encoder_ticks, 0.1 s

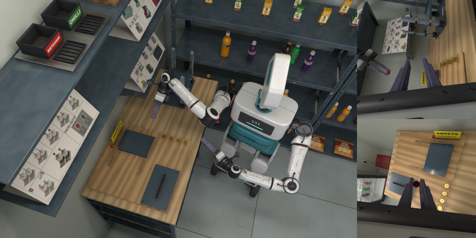R joints 115 -9 68 102 90 106 -21, 406 -515 369, 49 -10 -87, -84 -32 -44, 17. L joints 65 16 -82 95 -35 33 -154, 327 -223 218, -33 -94 -6, -22 14 -96, 34. Torso joints 390. Base. Camera 1108 97 1727, -46 -29 -83, -53 85 -1
3354,1948,2818,3208,3074,3259,1812,17,2784,2229,1119,3129,1646,2428,295,34,390,0,0,2048

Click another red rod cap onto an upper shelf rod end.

3355,1950,2819,3207,3075,3259,1811,0,2784,2228,1119,3129,1646,2427,295,34,390,0,0,2017
